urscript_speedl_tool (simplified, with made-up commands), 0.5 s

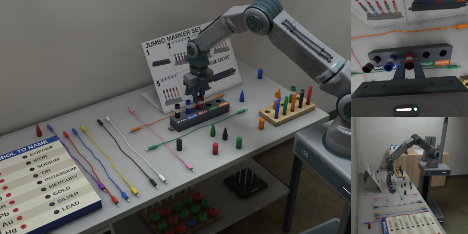R 68 968 1495, 0 100 -1, 85 0 53, 19. Base. Camera 1055, -1 58 82, 100 2 0

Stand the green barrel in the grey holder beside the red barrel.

speedl(in_tool([-0.001, 0.000, -0.006, 0.00, 0.00, 0.00]), a=5)
rq_move(176)
set_base([0.000, 0.000, 0.000])
